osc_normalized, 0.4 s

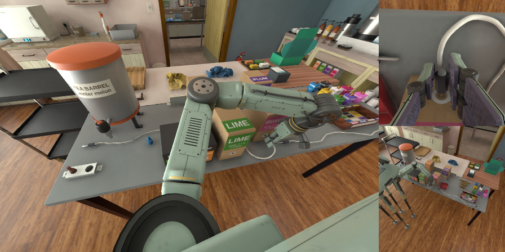R 433 -504 854, 21 -2 -98, 10 100 0, 17. Base. Camera 230 -26 1338, 64 -22 -74, -32 -95 0

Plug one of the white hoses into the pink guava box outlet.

[0.080, -0.007, 0.001, 0.000, 0.000, 0.000, 0.81, 0.000, 0.000, 0.000]
